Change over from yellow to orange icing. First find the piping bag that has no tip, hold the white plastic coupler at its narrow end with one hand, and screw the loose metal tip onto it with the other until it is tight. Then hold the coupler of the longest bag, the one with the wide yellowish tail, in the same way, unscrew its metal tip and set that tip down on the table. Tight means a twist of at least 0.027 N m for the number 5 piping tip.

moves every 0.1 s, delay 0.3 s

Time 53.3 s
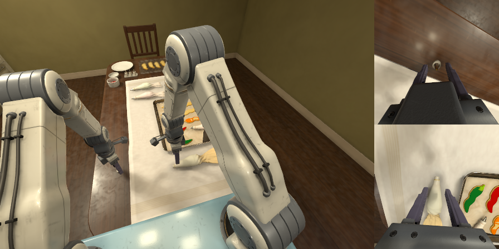C546 R491659353500600500473500596042e507529328 L420673347500600500426500567044e430543318

hold
hold
hold
hold
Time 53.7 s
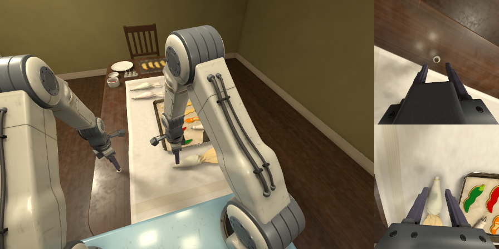C546 R491659353500600500473500596042e507529328 L420663347500600500426500567044e431535313

hold
hold
hold
hold
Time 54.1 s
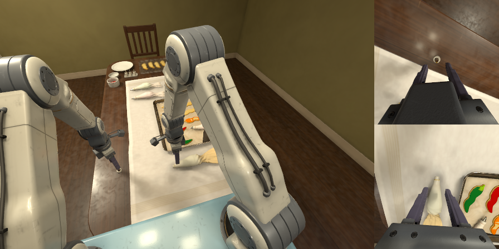C546 R491659353500600500473500596042e507529328 L420663347500600500426500567044e431535313

hold
hold
hold
hold
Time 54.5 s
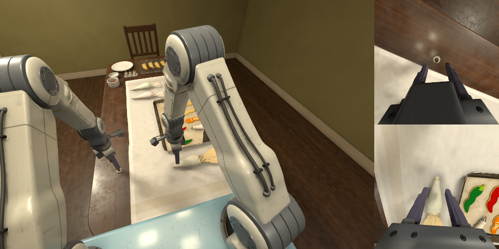C546 R491659353500600500473500596042e507529328 L420663347500600500426500567044e431535313

hold
hold
hold
hold
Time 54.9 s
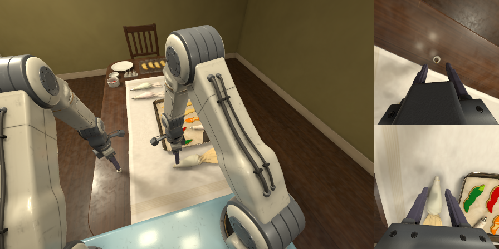C546 R491659353500600500473500596042e507529328 L420663347500600500426500567044e431535313

done
